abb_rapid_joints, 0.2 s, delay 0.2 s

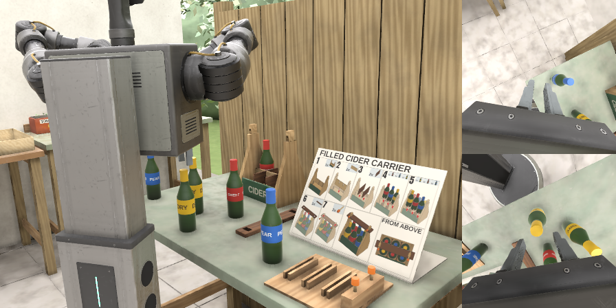R joints 107 -4 -107 134 -66 0 89, 304 -36 246, 1 0 -100, 68 73 0, 56. L joints 124 48 -121 126 -74 -7 4, 504 353 342, 36 12 -93, 33 -94 0, 20. Torso joints 774. Camera -957 -619 592, 92 31 -23, 31 -95 -5
T_ROB_R: MoveAbsJ [107.1,-4.1,-107.3,134.3,-65.5,-0.5,88.6], vmax, fine, tool0;
T_ROB_R: g_MoveTo 56.2;
T_ROB_L: MoveAbsJ [124.0,47.7,-121.4,126.2,-74.0,-7.1,3.8], vmax, fine, tool0;
T_ROB_L: g_MoveTo 20.2;
Set_torso [773.8];

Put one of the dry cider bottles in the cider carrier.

T_ROB_R: MoveAbsJ [106.8,-5.2,-106.8,134.6,-65.4,-0.2,91.7], vmax, fine, tool0;
T_ROB_L: MoveAbsJ [124.0,47.7,-121.4,126.2,-73.9,-7.1,3.8], vmax, fine, tool0;
